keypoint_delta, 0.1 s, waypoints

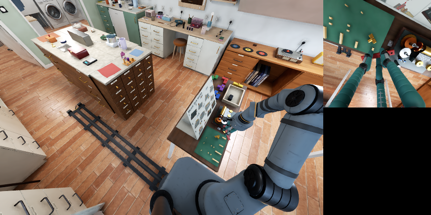R 470 743 296, -1 100 0, -49 -1 87, 25. Base. Camera 821, 0 82 57, 100 0 0

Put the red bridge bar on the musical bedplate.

R518481549513499522489499477 B500500500
